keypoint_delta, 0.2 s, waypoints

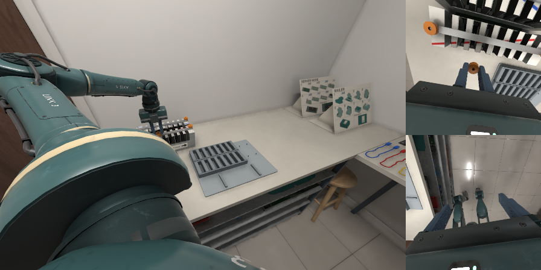R 370 225 29, 0 100 0, 59 0 -81, 110. L -216 371 535, 0 100 0, 94 0 34, 23. Base. Head 54 36. Camera 538, 0 59 81, 100 0 0

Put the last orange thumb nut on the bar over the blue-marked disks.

R500500500 L475500519473499499525499501 B500500500 E499500
